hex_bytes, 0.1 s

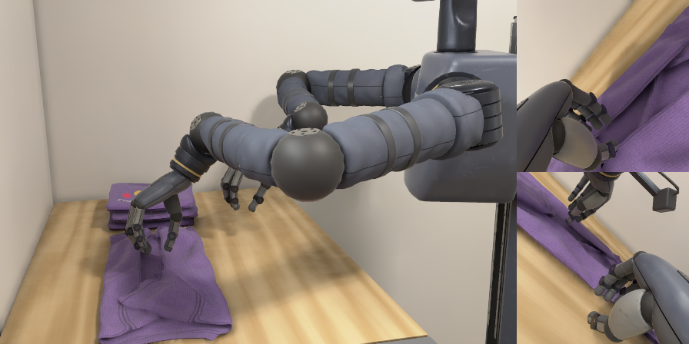R -34 344 1165, -25 97 -5, -91 -25 -34, 21, tips 15 29 124, 21 65 125, 4 65 125, -13 65 122, -28 68 109. L -186 369 1003, 3 99 -13, 99 -1 10, 21, tips 15 -29 124, 21 -65 126, 4 -65 125, -13 -66 122, -27 -67 109. Base. Camera 1226, 0 23 97, 100 2 0

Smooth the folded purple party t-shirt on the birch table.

800800800800800800C798008008008008008008008008008008008008008008008007FF7E8800800800C71800800800800800800800800800800800800800800800800800800
